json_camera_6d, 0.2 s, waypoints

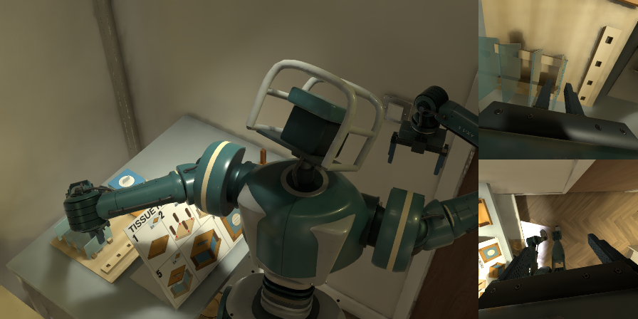R 467 11 1396, 3 72 69, 92 25 -30, 110. L -444 244 1630, 3 72 69, 83 37 -42, 24. Base. Camera 2117, -3 -72 -69
{"right": {"position": [0.467, 0.011, 1.396], "rotation": [0.392, -0.642, 0.659, 0.919, 0.254, -0.300], "gripper": 0.110}, "left": {"position": [-0.444, 0.244, 1.630], "rotation": [0.562, -0.583, 0.587, 0.827, 0.373, -0.421], "gripper": 0.024}, "base": [0.000, 0.000, 0.000]}

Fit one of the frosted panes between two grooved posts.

{"right": {"position": [0.467, 0.011, 1.395], "rotation": [0.392, -0.643, 0.658, 0.920, 0.254, -0.300], "gripper": 0.110}, "left": {"position": [-0.444, 0.243, 1.629], "rotation": [0.562, -0.583, 0.587, 0.827, 0.374, -0.420], "gripper": 0.024}, "base": [0.000, 0.000, 0.000]}
